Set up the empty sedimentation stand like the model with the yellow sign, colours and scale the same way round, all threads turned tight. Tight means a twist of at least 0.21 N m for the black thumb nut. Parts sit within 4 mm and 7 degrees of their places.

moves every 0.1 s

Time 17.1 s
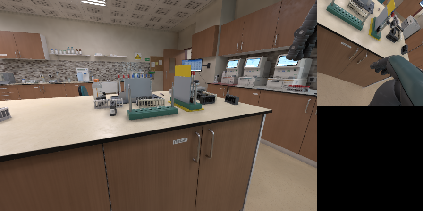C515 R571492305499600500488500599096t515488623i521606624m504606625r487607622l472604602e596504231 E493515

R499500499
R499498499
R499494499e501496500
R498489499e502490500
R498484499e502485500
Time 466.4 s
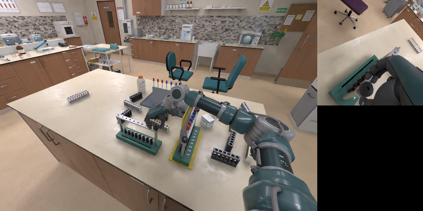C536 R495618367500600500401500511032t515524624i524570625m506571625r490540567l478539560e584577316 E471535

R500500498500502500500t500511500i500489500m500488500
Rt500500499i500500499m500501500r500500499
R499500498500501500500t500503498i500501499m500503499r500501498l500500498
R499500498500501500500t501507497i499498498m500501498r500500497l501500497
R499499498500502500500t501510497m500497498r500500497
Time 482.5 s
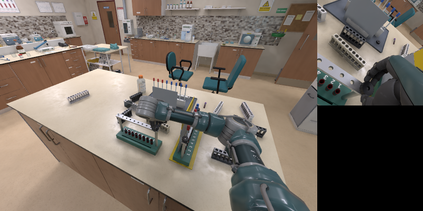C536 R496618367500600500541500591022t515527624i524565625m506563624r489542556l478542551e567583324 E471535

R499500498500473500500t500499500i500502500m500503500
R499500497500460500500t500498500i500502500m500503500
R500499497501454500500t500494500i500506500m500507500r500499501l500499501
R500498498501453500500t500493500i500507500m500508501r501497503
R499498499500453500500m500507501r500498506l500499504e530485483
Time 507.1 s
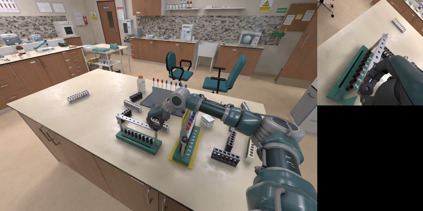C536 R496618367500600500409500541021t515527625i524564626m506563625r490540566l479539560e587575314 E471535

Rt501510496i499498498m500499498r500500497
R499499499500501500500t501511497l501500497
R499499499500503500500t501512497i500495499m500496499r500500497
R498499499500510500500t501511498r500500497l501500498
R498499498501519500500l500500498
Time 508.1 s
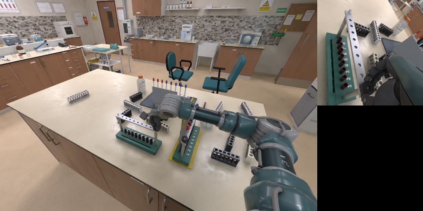C536 R496619367500600499464501593020t514529624i524564625m507563624r490540558l479540553e583577316 E471535

R499500498500548499500
R499500498500548499500i499495499r499501499l500501499
R499500498500545499500e463510516
R499500498501528499500
R499500498501511499500r500502499
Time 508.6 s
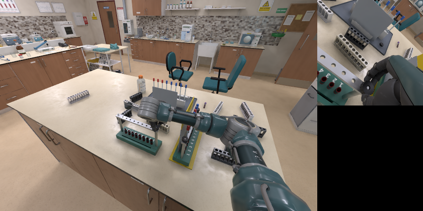C536 R496619367500600500538500593020t514529624i523564625m507563624r490541557l478542552e567583324 E471535

hold
hold
Rt503508498i499496499
R499500499500498500500t501503500i500499500m500499500
R500500499500493500500t500499500i500501500m500501500r500499500
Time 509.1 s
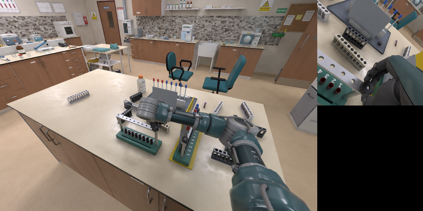C536 R496619367500600500538500593021t514528624i523565625m506563624r490543556l478542551e567583324 E471535

R500500498500486500500t500499500i500502500m500502500
R499500498500472500500t500498500i500502500m500503500
R499499498500459500500t500498500i500502500m500503500
R500498498500452500500t500494500i500505500m500507500r500500501l500499501
R500498498500451500500t500493500i500507500m500509500r500499502l500498504
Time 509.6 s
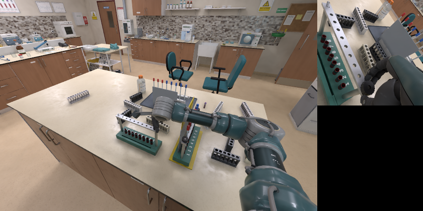C536 R496619366501600499474501597031t514524624i523570625m506569624r490542557l478541552e580579318 E471535

R500498499500451501500t501494500m500507501r500499506l500499503
R500499500500452501500r500499504l501498503
R499499501500454501500l501499504
R498499501500456502500i500501500r500500502l501499504e503495499
R497498501501468502500l500501503
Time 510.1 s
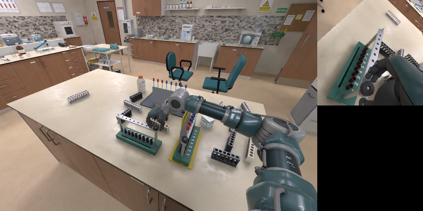C536 R496619367500600500411500546040t515519624i523574625m506575625r490541562l479539558e587575314 E471535

R498498500501485501500r500500502l500500502
Rr500500502
R500499497r500500502
Rm500499500r500499502
Rt500506500i500494500m500494500
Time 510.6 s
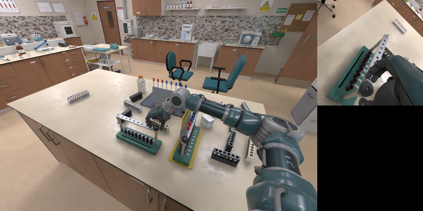C536 R496619367500600500408500540040t515519624i523575625m506574625r490540565l478539559e587575314 E471535

R499500498500501500500t500511500i500489500m500488500r500500501
R499500498500502500500t500511500i500488500m500488500
Rt500509500i500493500m500495500
R499499498500501500500t500497500i500495500m500496500
R499499498500501500500t501503499i500499499m500498499
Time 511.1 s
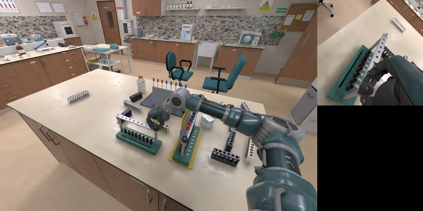C536 R495619367500600500409500542022t515526625i524564626m507563626r490540566l478539559e587575314 E471535

R499500498500502500500t501508497i499496498m500496498r500500498l501501498
Rt502515496i499495498m499495497r500500497
R500499498500506500500t502513497l501501497
R499499498500514500500r500500497
R499499498500525500500r500500497l500500498
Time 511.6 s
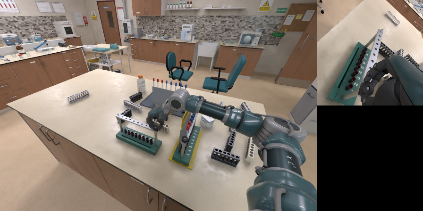C536 R496619367500600500417500555020t514528624i523563625m506562625r490540562l479540556e588574313 E471535

R500499498500536500500t502512497i499494499m500496499l500500498
R500499498500543500500r500500497l500500498
R499499498500546499500
R499500498500547499500m500495498r500501497l500501498
R499500498500548500500
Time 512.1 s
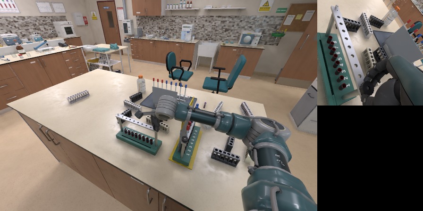C536 R496619367499600500481500598020t514528624i523563626m506562625r490541558l479540553e582578317 E471535

R500500497500548500500e466511518
R500500497500547499500i499494498r499501498l500501498
R499500497500537498500
R499500497500519499500
hold
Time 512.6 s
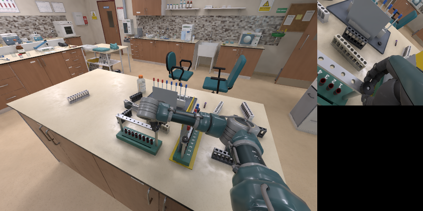C536 R496619366499600501539500592020t513528624i523563625m506562625r490542556l478542551e567583324 E471535

hold
R499500498499500499500
hold
hold
R500500498500499500500t501505499i500496499m500497499r500501500
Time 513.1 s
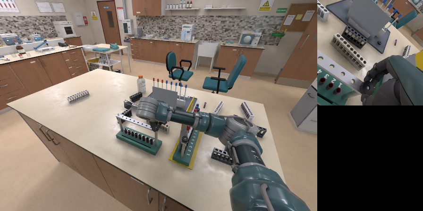C536 R496619366500600500540500592020t514528624i523564625m506562625r490542556l478542551e567583324 E471535

R500500498500498500500t501500500i500500501m500499500r500500499
R500500498500494500500t500499500i500501500m500501500r500499500
R499500499500487500500t500498500i500502500m500502500r500499500
R499500498500473500500t500498500i500502499m500503500
R499499497500461500500t500497500i500503500m500503500r500501500
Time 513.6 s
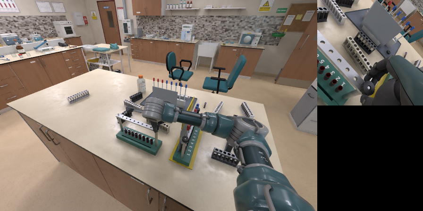C536 R496619366501600499511501599025t515526624i524567625m506565625r490541556l478542551e572582322 E471535

R500498498501455500500t500492500i500509500m500511500r500499502l500499503e538484482
R500498498501453501500t500494500m500512500r500499506
R500498499500453501500t500495500m500509500r500499505l501498506
R499498500500454501500m500502500
R498499501500455501500r500501504l500500503
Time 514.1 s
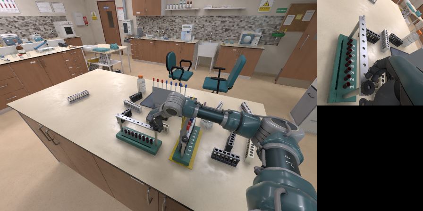C536 R496619366501600500433501574042t514519624i524575626m506576625r490540562l479539557e587575314 E471535

R498499501500457501500l500500502
R498498501501472501500l500500502
R499498499501489501500r500500502
R499499497500498501500
R500499498r500499501
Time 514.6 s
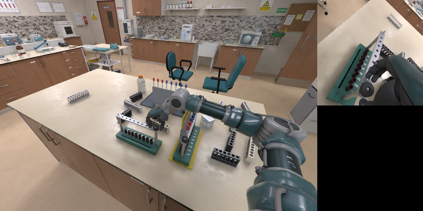C536 R495619367500600500412499548042t514519624i524575626m506575625r490541565l478540559e588574313 E471535

hold
Rt501502500i500497500m500498500
Rt501507500i500492500m500492500
R499500498500501499500t500511500i500487500m500488500
Rt500511500i500488500m500488500
